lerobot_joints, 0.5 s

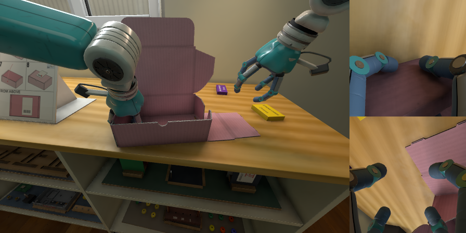R joints 50 50 -37 109 59 -84 -55, 526 -214 103, 39 21 -89, -36 93 6, 64, tips 0 -39 123, 39 0 123, 0 39 123, -39 0 123. L joints 78 36 -87 106 45 -88 -39, 497 135 24, 51 21 -84, 52 70 49, 29, tips 0 26 122, 23 0 120, 0 -17 120, -10 0 120. Torso joints 350. Base. Head 0 31. Camera 166 0 224, 86 0 -51, 0 -100 0
{"right_j1.pos": 50.3, "right_j2.pos": 50.0, "right_j3.pos": -37.3, "right_j4.pos": 109.0, "right_j5.pos": 58.6, "right_j6.pos": -84.1, "right_j7.pos": -55.4, "right_grip.pos": 51, "right_thumb_x.pos": 0.0, "right_thumb_y.pos": -38.9, "right_thumb_z.pos": 123.0, "right_index_x.pos": 38.8, "right_index_y.pos": 0.0, "right_index_z.pos": 122.7, "right_middle_x.pos": 0.0, "right_middle_y.pos": 38.7, "right_middle_z.pos": 123.0, "right_ring_x.pos": -39.1, "right_ring_y.pos": 0.0, "right_ring_z.pos": 123.1, "left_j1.pos": 77.7, "left_j2.pos": 35.9, "left_j3.pos": -86.6, "left_j4.pos": 105.9, "left_j5.pos": 44.8, "left_j6.pos": -88.0, "left_j7.pos": -38.9, "left_grip.pos": 23, "left_thumb_x.pos": 0.0, "left_thumb_y.pos": 25.8, "left_thumb_z.pos": 121.6, "left_index_x.pos": 23.4, "left_index_y.pos": 0.0, "left_index_z.pos": 120.5, "left_middle_x.pos": 0.0, "left_middle_y.pos": -17.1, "left_middle_z.pos": 119.6, "left_ring_x.pos": -10.1, "left_ring_y.pos": 0.0, "left_ring_z.pos": 119.6, "t1.pos": 350.4, "forward.pos": 0.0, "left.pos": 0.0, "turn_left.pos": 0.0, "pan.pos": -0.1, "tilt.pos": 31.0}

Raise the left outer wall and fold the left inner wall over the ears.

{"right_j1.pos": 50.5, "right_j2.pos": 49.9, "right_j3.pos": -37.3, "right_j4.pos": 108.9, "right_j5.pos": 58.6, "right_j6.pos": -84.2, "right_j7.pos": -55.3, "right_grip.pos": 51, "right_thumb_x.pos": 0.0, "right_thumb_y.pos": -38.9, "right_thumb_z.pos": 122.8, "right_index_x.pos": 39.2, "right_index_y.pos": 0.0, "right_index_z.pos": 122.5, "right_middle_x.pos": 0.0, "right_middle_y.pos": 38.8, "right_middle_z.pos": 123.0, "right_ring_x.pos": -39.1, "right_ring_y.pos": 0.0, "right_ring_z.pos": 123.3, "left_j1.pos": 77.2, "left_j2.pos": 37.3, "left_j3.pos": -87.3, "left_j4.pos": 108.7, "left_j5.pos": 42.2, "left_j6.pos": -89.2, "left_j7.pos": -35.8, "left_grip.pos": 2, "left_thumb_x.pos": 0.0, "left_thumb_y.pos": 10.1, "left_thumb_z.pos": 114.6, "left_index_x.pos": 3.9, "left_index_y.pos": 0.0, "left_index_z.pos": 110.5, "left_middle_x.pos": 0.0, "left_middle_y.pos": 0.9, "left_middle_z.pos": 109.1, "left_ring_x.pos": 8.7, "left_ring_y.pos": 0.0, "left_ring_z.pos": 106.2, "t1.pos": 349.8, "forward.pos": 0.0, "left.pos": 0.0, "turn_left.pos": 0.0, "pan.pos": 0.0, "tilt.pos": 31.0}
